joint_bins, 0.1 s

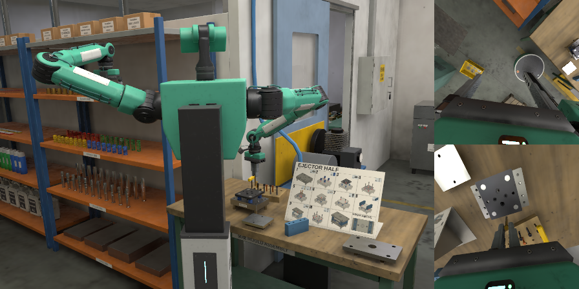R joints 89 38 -124 109 -104 58 -62, 496 -187 182, 0 -1 -100, 68 74 -1, 10. L joints 42 123 -18 120 125 -100 17, 300 504 642, 0 0 -100, 0 -100 0, 110. Torso joints 867. Base. Camera -1424 -196 773, 97 11 -22, 10 -99 -4

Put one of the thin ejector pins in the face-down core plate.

126 124 129 132 124 130 137 0 128 128 128 128 128 128 128 255 128 128 128 128
